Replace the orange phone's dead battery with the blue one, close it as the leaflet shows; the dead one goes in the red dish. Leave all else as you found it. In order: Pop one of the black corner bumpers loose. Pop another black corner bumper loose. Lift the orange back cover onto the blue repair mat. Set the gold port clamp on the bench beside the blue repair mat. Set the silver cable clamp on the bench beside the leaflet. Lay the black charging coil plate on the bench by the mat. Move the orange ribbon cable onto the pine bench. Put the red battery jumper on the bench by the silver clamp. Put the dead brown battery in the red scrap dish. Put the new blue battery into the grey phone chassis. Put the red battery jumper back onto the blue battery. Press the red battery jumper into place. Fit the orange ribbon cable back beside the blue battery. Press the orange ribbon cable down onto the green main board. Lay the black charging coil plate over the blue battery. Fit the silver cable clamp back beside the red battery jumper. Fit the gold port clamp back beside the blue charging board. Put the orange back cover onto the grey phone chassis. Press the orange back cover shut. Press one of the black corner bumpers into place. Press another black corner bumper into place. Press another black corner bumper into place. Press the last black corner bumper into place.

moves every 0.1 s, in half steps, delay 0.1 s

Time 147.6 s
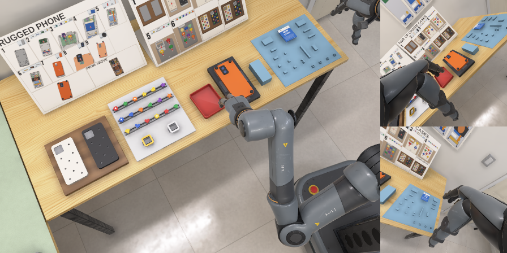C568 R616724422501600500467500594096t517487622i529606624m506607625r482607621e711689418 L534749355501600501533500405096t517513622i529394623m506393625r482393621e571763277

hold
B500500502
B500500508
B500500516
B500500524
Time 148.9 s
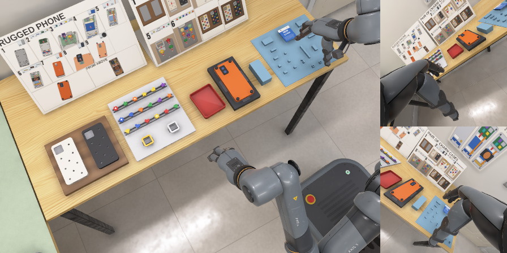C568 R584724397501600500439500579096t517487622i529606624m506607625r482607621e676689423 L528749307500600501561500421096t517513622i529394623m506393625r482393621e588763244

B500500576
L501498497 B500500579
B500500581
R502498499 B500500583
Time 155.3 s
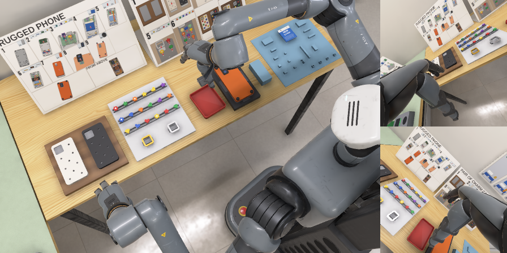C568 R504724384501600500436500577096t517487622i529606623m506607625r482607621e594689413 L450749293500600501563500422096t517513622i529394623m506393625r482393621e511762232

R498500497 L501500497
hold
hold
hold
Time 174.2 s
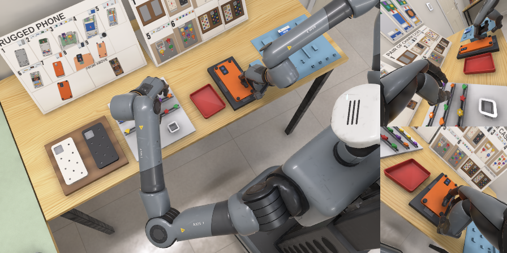C568 R549774394508599491438512578013t517528607i526570612m506544575r487540566e630680417 L472760380512598515464518408021t517472623i525434625m506435625r486434621e480753274

R496492498500486500500
hold
hold
hold
R500498500 L500496500
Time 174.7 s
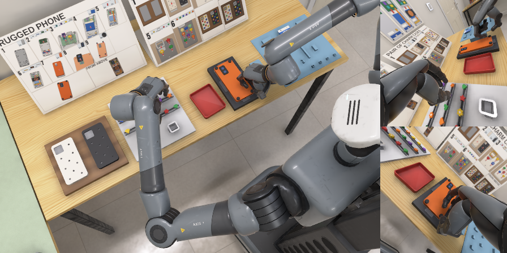C568 R549773394508599491434512574010t517528607i526565609m506544575r487540566e631680417 L472760380512598515464518408021t517472623i525434625m506435625r486434621e480753274

R500486500e500486500 L500486500e501490502
R500472500e500470500 L500472500e503474501
R500460500e502460499 L502460499e501462502
R502450499e506458498 L502450499e499458503
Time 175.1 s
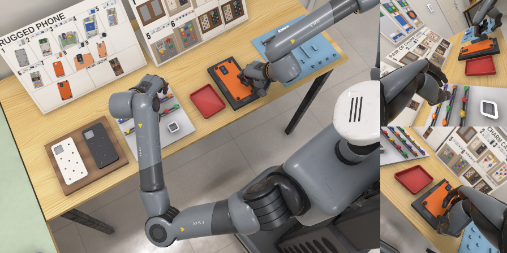C568 R549767394508599491434512574010t517528607i526565609m506544575r487540566e631674417 L472754380512598515464518408021t517472623i525434625m506435625r486434621e480748275

R500450500e506458498 L500448500e499456503
R500456500e503460501 L500456500e498458501
R500462500e500460500 L500462500e500460500
R500462500e500460500 L500462500e500462500
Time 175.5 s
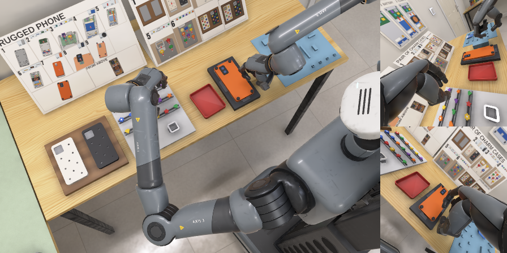C568 R549757394508599491434512574010t517528607i526565609m506544575r487540566e632665417 L472744380512598515464518408021t517472623i525434625m506435625r486434621e479739275

R500462500e500462500 L500462500e500462500
R500464500e500462500 L500464500e502462499
R500464500e498462501 L500464500e502462499
R500462500e500460500 L500462500e502462499
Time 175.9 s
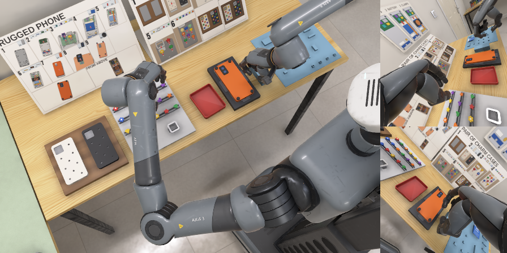C568 R549749394508599491434512574010t517528607i526565609m506544575r487540566e632657417 L472736380512598515464518408021t517472623i525434625m506435625r486434621e479731275

R500464500e500462500 L500464500e502462499
R500472500e495466503 L502472499e503466498
R500486500e495478503 Le503480498
L500498500
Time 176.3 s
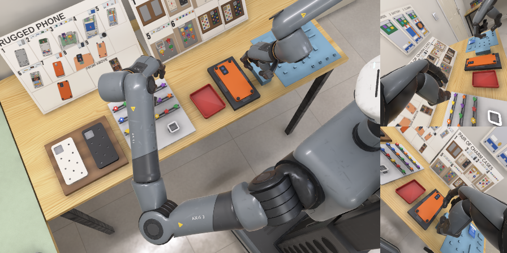C568 R549743394508599491434512574010t517528607i526565609m506544575r487540566e632651417 L472730380512598515464518408021t517472623i525434625m506435625r486434621e480725275

hold
hold
hold
hold
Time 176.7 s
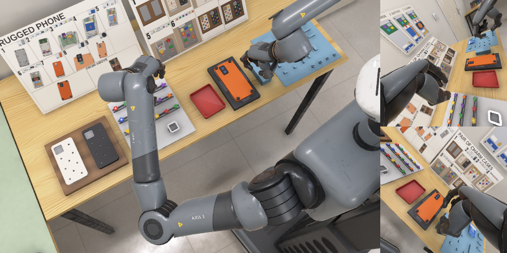C568 R549743394508599491434512574010t517528607i526565609m506544575r487540566e631650417 L472730380512598515464518408021t517472623i525434625m506435625r486434621e480724275

R501500497498500501500
R501504490491502501500
R501508480484508501500
R499510469477512501500
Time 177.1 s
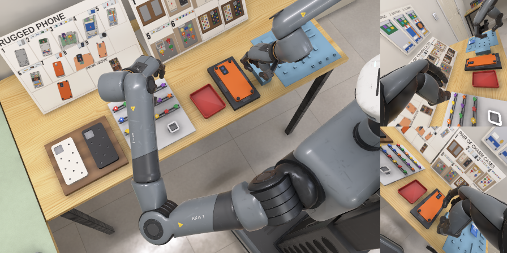C568 R549744391507599485436516575010t517528607i526565609m506544575r487540566e632651418 L472730380512598515464518408021t517472623i525434625m506435625r486434621e480724275

R499510458466516503500
R497510447457522504500
R492506441450528504500
R487500437443536504500e508528512
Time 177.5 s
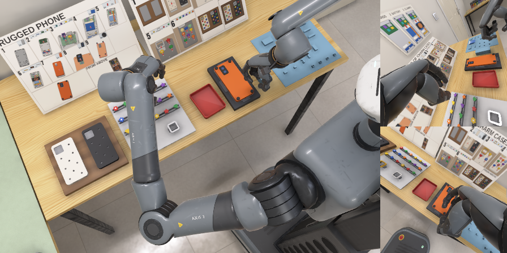C568 R547746379500590455447538576010t517528607i526565609m506544575r487540566e632656420 L472730380512598515464518408021t517472623i525434625m506435625r486434621e480724275

R479490435436542504500e512532514
R471480438428548504500e514538515
R462468446423556503500
R452456460420562502500 L501500502
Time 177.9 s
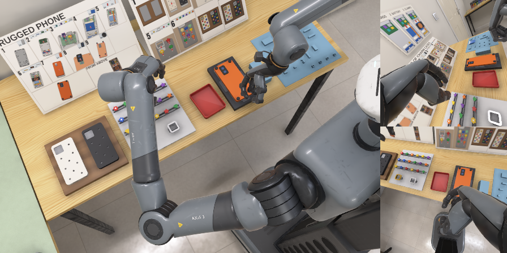C568 R540740364475556421472574561010t517528607i526565609m506544575r487540566e634664423 L472730380512598515464518408021t517472623i525434625m506435625r486434621e480724275

R442446478416566500500
R435440500412572498500
R432438521411574496500e523548509
R430440543410576494500e522546507
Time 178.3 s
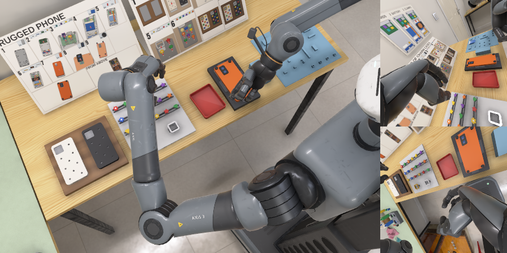C568 R527728362438511423493598520010t517528607i526565609m506544575r487540566e637672425 L472730380512598515464518408021t517472623i525434625m506435625r486434621e480724275

R433446566411578492500e518548505
R441458582411578489500e519550504
R452476594412576486500e518550502
R462496602411576482500
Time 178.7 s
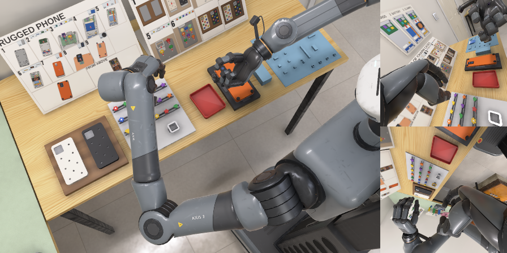C568 R511716382403481482492587451010t517528607i526565609m506544575r487540566e641683426 L472730380512598515464518408021t517472623i525434625m506435625r486434621e480724275

R475516605412574479500
R492536601414572475500e515548497
R505554592416568471500e514546496
R519570576419564467500e516546495
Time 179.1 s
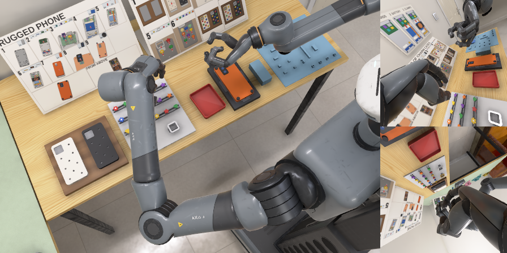C568 R508724406409508540468545417010t517528607i526565609m506544575r487540566e644693426 L472730380512598515464518408021t517472623i525434625m506435625r486434621e480724275

R530578557422562465500e513542494
R537578538425556463500e508534495
R543572518430550462500e508530495
R547566498435544463500e510530493
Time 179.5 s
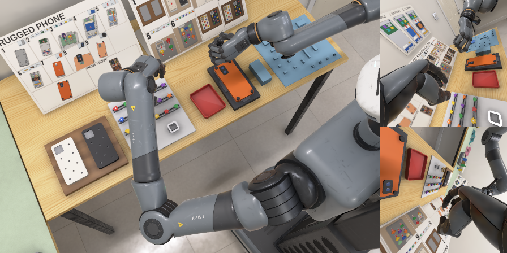C568 R517743415439558554440510421010t517528607i526565609m506544575r487540566e647700425 L472730380512598515464518408021t517472623i525434625m506435625r486434621e480724275

R547556484441538465500e506526494
R545544473445532464500e502520496
R542532463451526465500e502520496
R542522458455522467500e499516496
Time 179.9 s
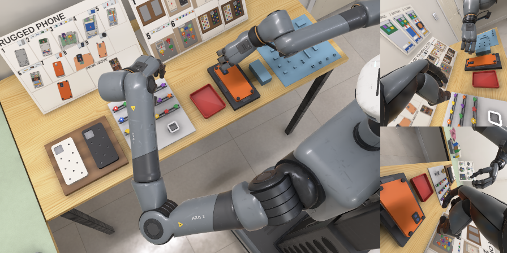C568 R527753411467587536424498435010t517528607i526565609m506544575r487540566e648704424 L472730380512598515464518408021t517472623i525434625m506435625r486434621e480724275

R539516458460518471500e502512496
R533508459466512474500e499510498
R529504464473508477500e499510498
R525500469478508481500e499508498
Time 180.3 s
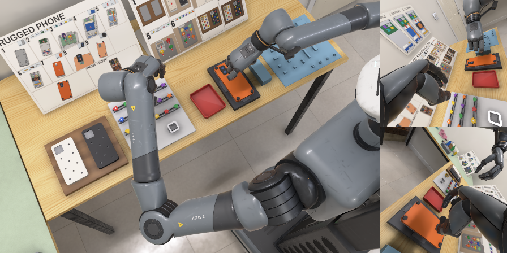C568 R536757399491599510416498446010t517528607i526565609m506544575r487540566e648708423 L472730380512598515464518408021t517472623i525434625m506435625r486434621e480724275

R521500474481506486500e499504498
R514500481486502490500e499506498
R510500489493502493500
hold
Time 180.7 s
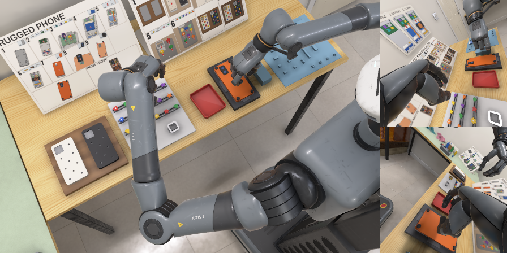C568 R540757395500600500414500449010t517528607i526565609m506544575r487540566e648709422 L472730380512598515464518408021t517472623i525434625m506435625r486434621e480724275

hold
R498518501 L502538499
R499536503 L503576501500502500500
R499544503 L504590502
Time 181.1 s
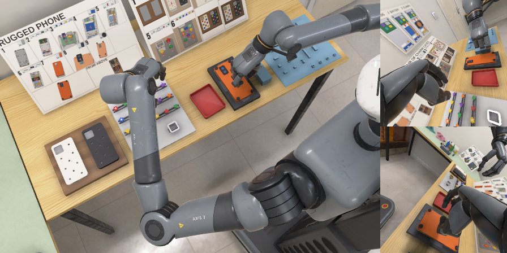C568 R540760395500600500414500449010t517528607i526565609m506544575r487540566e648711422 L473738380512598515464518408021t517472623i525434625m506435625r486434621e482727273

R501544502 L503590501502502499500
R501542502498498501500 L503590501
R501540502 L503582501
R501526502500500500500 L503550501
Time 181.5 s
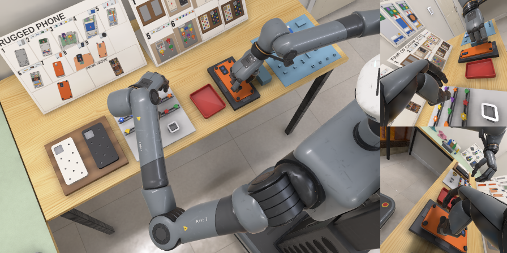C568 R540770395500600499414499448010t517528607i526565609m506544575r487540566e648715420 L473757380513598515463519409021t517472623i525434625m506435625r486434621e486734271

hold
hold
hold
hold
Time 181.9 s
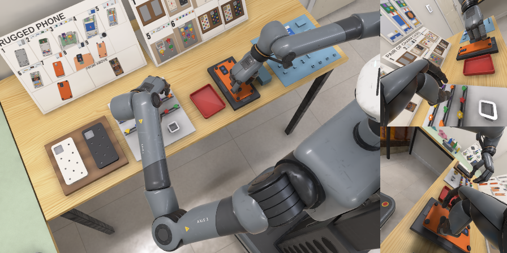C568 R540771395500600499414500448010t517528607i526565609m506544575r487540566e648715420 L474759380513598515464519409021t517472623i525434625m506435625r486434621e487734271

L500500500
Rt500498504i500504506m500500504
Rt500487512i501517514m500505522
Rt500473516i503532515m500529543
Rt500466510i503532508m500552542
Rt500473502i502523500m500555525
